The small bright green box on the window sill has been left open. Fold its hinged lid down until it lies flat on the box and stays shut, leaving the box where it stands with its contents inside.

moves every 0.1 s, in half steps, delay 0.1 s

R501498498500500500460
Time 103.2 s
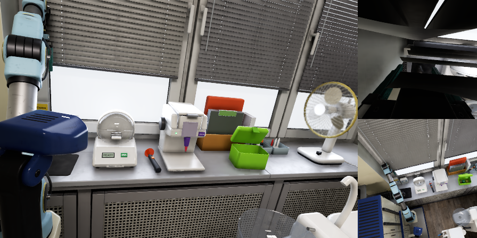C516 R350532486500600500596500528080e387511416

R515498501500500500460
R536498504503500499460
R561498507504500495460e540478481
R582498510505498494460
R600498512506498492460
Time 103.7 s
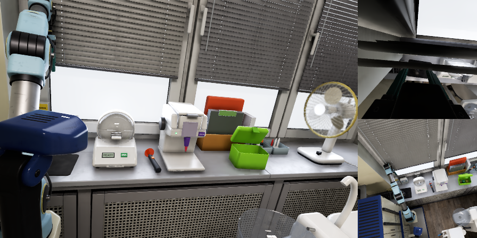C516 R359532487502600502596498529044e391508413

R609496512509498491460
R613496514511496490500
R613496514511496490500
R615496515510498487500
R615498515510498487500
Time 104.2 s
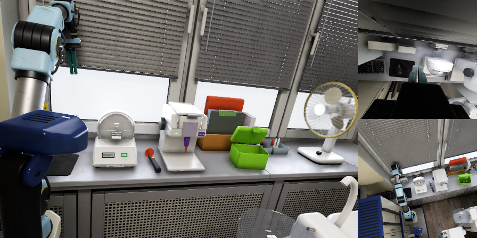C516 R389532491510599510594487531000e403501404

R615498515513496486500
R615498515513496486500
R613496514514496484500
R613496514514496484500
R615496515514496484500
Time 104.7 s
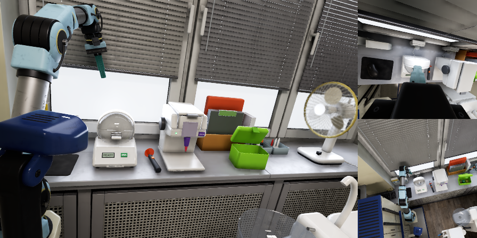C516 R419532495522595522591472532000e410497396

R614498516514496484500
R615500515515496483500
R613498514517496484500
R613498514517496484500
R612500515517496484500
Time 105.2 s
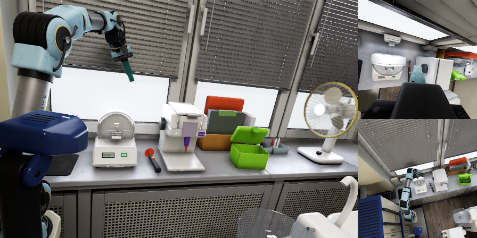C516 R453532500535586537583453530000e416495390

R612500515517496484500
R613498514515496483500
R613500514515496483500
R613502514517496484500
R612502515517496484500
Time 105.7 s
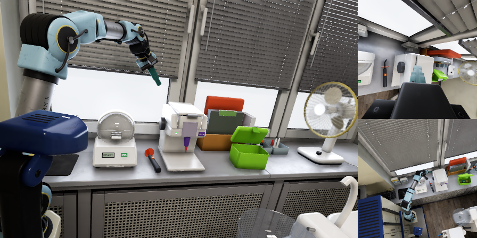C516 R483532504545574550574438525000e421496390

R612502515515496483500
R610504515515496483500
R609504512516496485500
R610506515516496485500
R610506515514496484500
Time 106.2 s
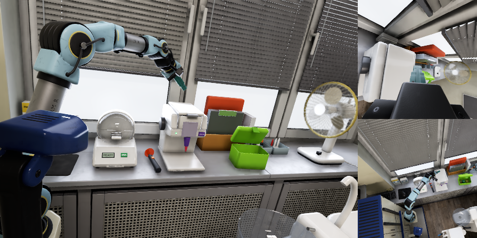C516 R510533508552561559565426519000e428498394

R609510514513496486500
R609512512513496486500
R609514512513496486500
R609516514513496486500
R607518513512496488500
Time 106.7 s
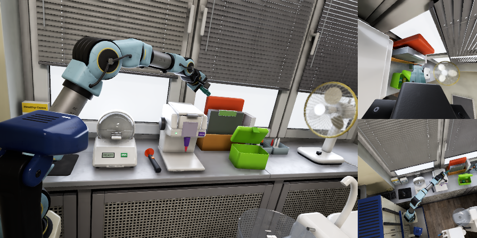C516 R540537512557547568554417512000e444504400

R605522512510498489500
R605526512510498489500
R601530515510496489500
R601536510508498493500
R597544510507498494500
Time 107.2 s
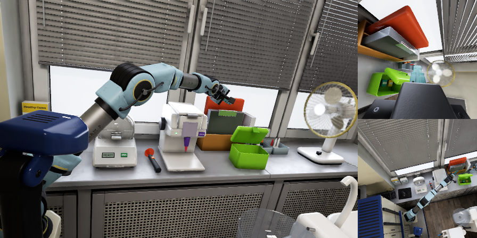C516 R569544516559536573546411506000e468519403

R586550510
R576554507
R557552507501500498500
R542552504
R527540504
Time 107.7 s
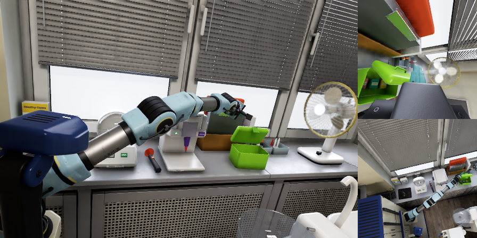C516 R590560518559533574544410505000e487545410

R516530503
R506516501
hold
hold
hold
hold
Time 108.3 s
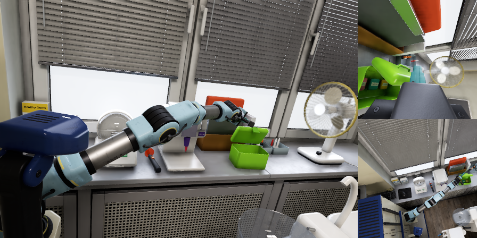C516 R593564518559533574544410504000e489549411

hold
hold
R498494499
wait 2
R496500498
R494508499
R493516497
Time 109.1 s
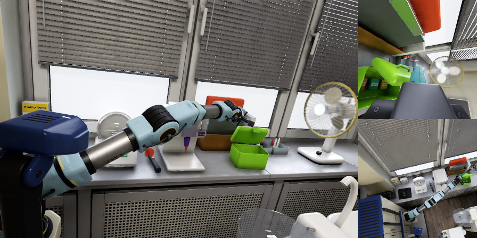C516 R592564518559533574544410504000e489548410

R499518484
R504516469
R505520456
R505528452
R506536454
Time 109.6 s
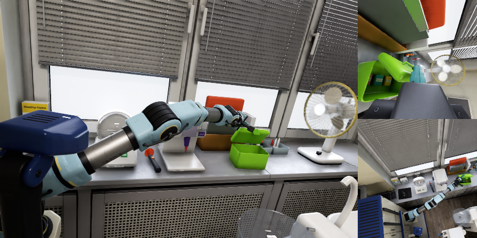C516 R592569513559532574544410504000e490544403

R506538459
R506536465
R503536470
R503532475
R503526479
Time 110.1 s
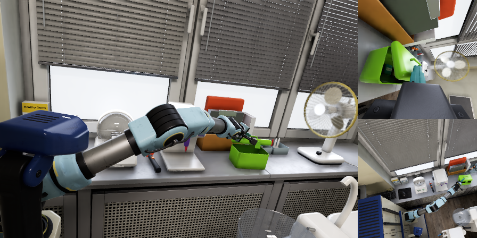C516 R594580502559532574544410504000e495543390

R502520486
R500516491
R499510497
R498508499
R498508499
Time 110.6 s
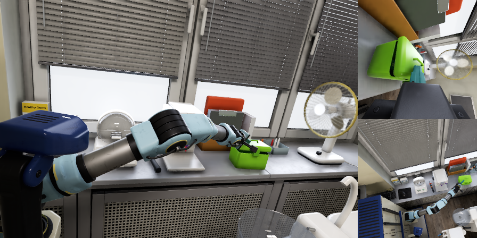C516 R595585500559532574544410504000e497545388

R499508497
R499508497
R500508500
R500508500
hold
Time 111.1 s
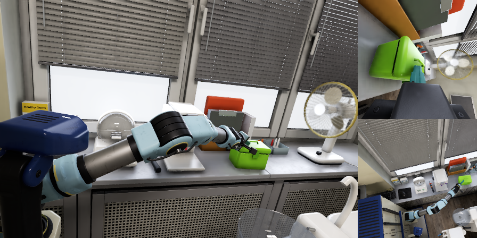C516 R595587499559532574543410504000e498546388

hold
R498488499
R498468499499500502540
R495440496500500500540
R492424489500500500540
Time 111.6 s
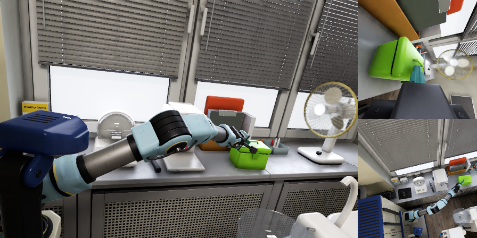C516 R595583499559532574544410504007e496543388

R487416481500500500540
R481420475500500500540
R478430472500500500540
R477444474500500500540
R482460476500500500533
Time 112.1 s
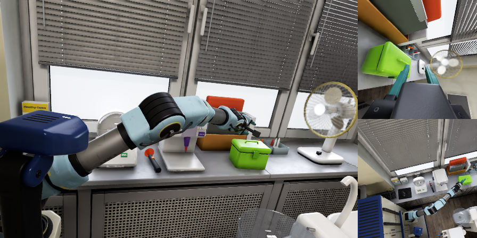C516 R590563494559532574544410504052e489530383

R486474482
R493488492
R497494496
hold
hold
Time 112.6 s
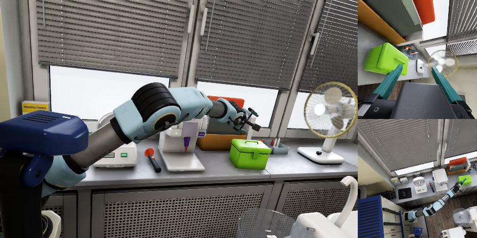C516 R588559491559532574544410504080e487528381

hold
hold
hold
hold
hold
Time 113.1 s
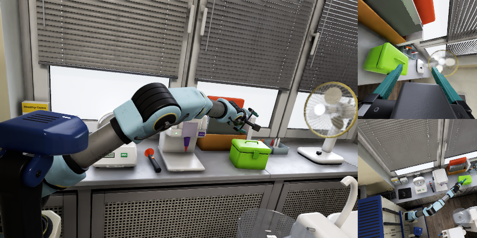C516 R588559491559532574544410504080e487528380

hold
